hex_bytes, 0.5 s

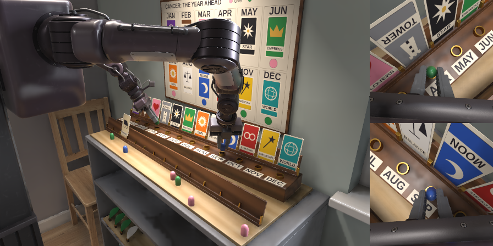R 132 441 917, -1 92 39, 100 1 0, 17. L -150 433 1199, 54 84 0, 0 0 -100, 17. Base. Camera 1428, -1 36 93, 100 2 0

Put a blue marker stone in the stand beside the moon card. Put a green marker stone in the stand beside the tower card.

7EF7FD81880A8187F6FFF7C5802859800800800FFF800800800
